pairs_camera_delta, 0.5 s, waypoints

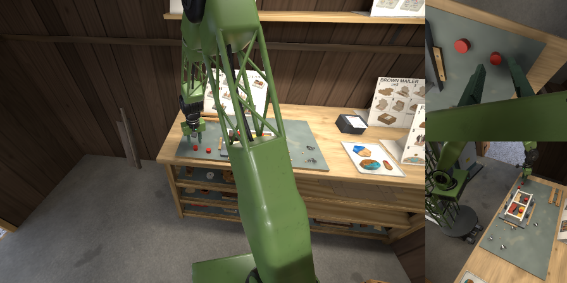R -94 11 927, 0 74 67, -92 26 -29, 46. Base. Camera 1534, 0 -74 -67

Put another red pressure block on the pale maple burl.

position x=+1 y=+30 z=+27 | base forward=+0 left=+0 turn_left=+0.0
